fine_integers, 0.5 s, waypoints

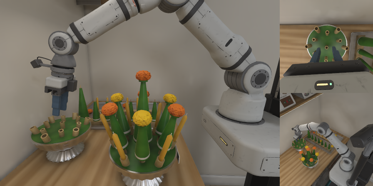R 740 91 968, 20 2 -98, 8 -100 0, 40. Base. Camera 441 547 1156, 3 -96 -26, -100 -4 0
73956,9117,96833,-31125,-1212,-3216,3966,0,0,0

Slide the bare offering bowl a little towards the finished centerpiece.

73758,9045,91188,-31126,-1213,-3221,3966,-1,0,0
